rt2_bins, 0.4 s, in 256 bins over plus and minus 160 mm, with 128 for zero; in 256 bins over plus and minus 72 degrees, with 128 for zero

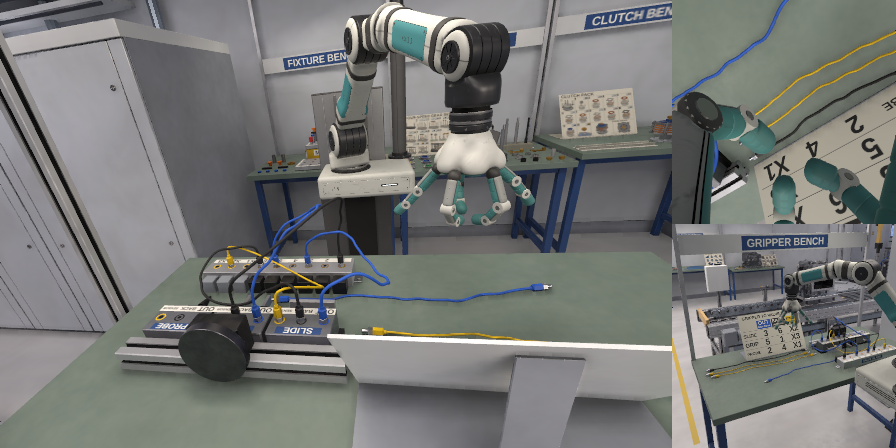R 654 235 242, 0 1 -100, 100 -5 0, 31, tips 0 -24 131, 112 -37 129, 14 19 132, -14 19 131, -109 -35 133. Base. Camera 1152 87 473, -90 -14 -41, -10 99 -11

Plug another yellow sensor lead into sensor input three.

0 139 139 51 127 128 129 209 128 130 127 127 128 130 127 126 127 129 126 127 128 128 128 128 128 128
